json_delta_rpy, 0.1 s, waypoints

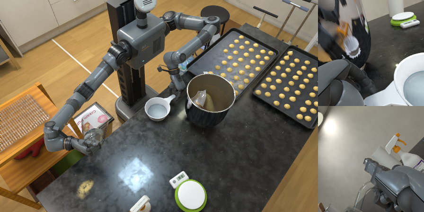R 440 -618 202, 24 97 1, 97 -24 2, 0, tips 68 95 79, 25 42 61, 6 44 56, -14 44 55. L 452 -149 61, 0 -34 -94, -100 1 0, 14, tips 17 -25 123, 25 -67 125, 6 -45 64, -14 -43 56. Camera 903 -769 1111, -37 41 -83, 72 69 2

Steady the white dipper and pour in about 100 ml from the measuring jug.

{"right": {"position": {"x": 24.4, "y": 34.3, "z": 4.9}, "rotation": {"roll": -0.2, "pitch": -2.8, "yaw": -3.7}, "thumb": {"thumb_x": -0.6, "thumb_y": 0.0, "thumb_z": 0.5}, "index": {"index_x": 0.0, "index_y": 1.0, "index_z": -4.0}, "middle": {"middle_x": 0.0, "middle_y": 2.4, "middle_z": -2.1}, "ring": {"ring_x": 0.0, "ring_y": 1.0, "ring_z": -3.0}}, "left": {"position": {"x": 0.0, "y": -0.2, "z": 0.2}, "rotation": {"roll": 0.1, "pitch": 0.1, "yaw": -0.1}, "grip": 0.00, "thumb": {"thumb_x": 2.0, "thumb_y": -7.4, "thumb_z": -1.3}, "index": {"index_x": -1.0, "index_y": 7.1, "index_z": -1.9}, "middle": {"middle_x": 0.0, "middle_y": 0.8, "middle_z": 1.5}, "ring": {"ring_x": 0.1, "ring_y": 0.9, "ring_z": 0.8}}}
